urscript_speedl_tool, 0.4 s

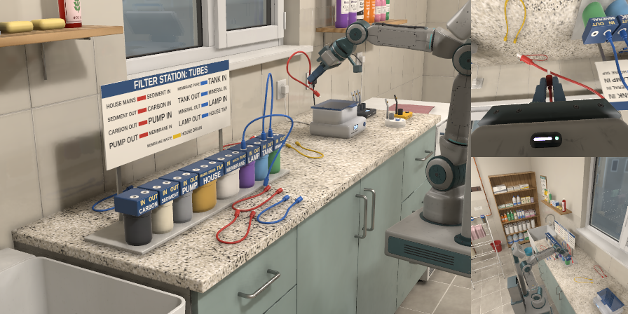R 256 315 2164, -61 70 37, -52 0 -85, 13. Base. Camera 1523, -1 26 96, 100 2 0

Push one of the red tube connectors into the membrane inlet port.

speedl(in_tool([0.081, 0.020, -0.072, 0.00, 0.00, 0.00]), a=5)
rq_move(255)
set_base([0.000, 0.000, 0.000])
